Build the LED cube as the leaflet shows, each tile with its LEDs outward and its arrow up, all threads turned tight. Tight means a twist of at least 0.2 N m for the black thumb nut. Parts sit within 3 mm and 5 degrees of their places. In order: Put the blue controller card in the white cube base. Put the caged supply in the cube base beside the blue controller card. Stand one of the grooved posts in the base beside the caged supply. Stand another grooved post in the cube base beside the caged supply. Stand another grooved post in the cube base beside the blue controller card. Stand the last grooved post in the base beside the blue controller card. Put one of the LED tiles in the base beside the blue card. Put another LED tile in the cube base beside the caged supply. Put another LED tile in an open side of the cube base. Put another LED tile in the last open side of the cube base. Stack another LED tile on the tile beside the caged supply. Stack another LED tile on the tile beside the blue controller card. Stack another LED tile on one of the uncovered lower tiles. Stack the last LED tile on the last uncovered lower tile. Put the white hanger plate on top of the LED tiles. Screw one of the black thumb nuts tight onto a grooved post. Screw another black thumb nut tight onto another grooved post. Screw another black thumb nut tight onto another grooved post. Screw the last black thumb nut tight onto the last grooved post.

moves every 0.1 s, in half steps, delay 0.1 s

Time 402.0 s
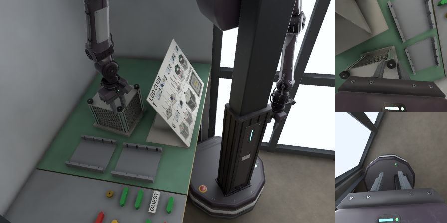C546 R625785487500600500538500407040e623643510 L437686437500600500431500427027e456548412

hold
hold
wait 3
L502498501500508500500
L502498501500516500500
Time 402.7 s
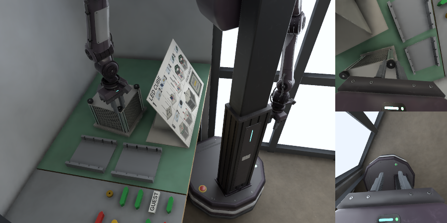C546 R625785487500600500538500407040e623643510 L437686437500600500431500428025e456548412

L502498501500518500500
L502498501500518500500
L502498501500518500500
L502498501500518500500
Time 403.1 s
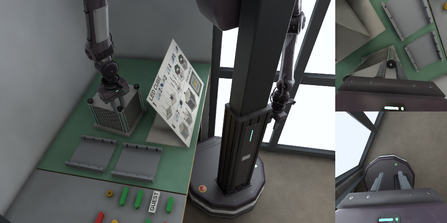C546 R625785487500600500538500407040e623643510 L437686437500600500422500438024e455547413

L503498500500520500500
L503498500500518500500e500500500
Re503502505 L503498500500518500500
L503498500500500500500
